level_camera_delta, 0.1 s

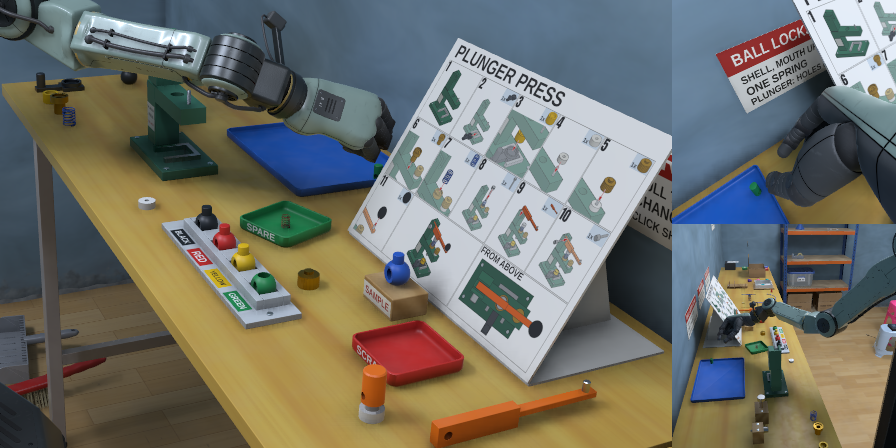R 72 522 1505, 28 63 73, 93 0 -36, 11, tips 20 35 148, 21 77 150, 8 53 89, -13 48 79. Camera 623, 2 40 91, 100 -6 0

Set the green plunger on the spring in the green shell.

R500507500500500500499t500500500i499500500m500500500r500500500
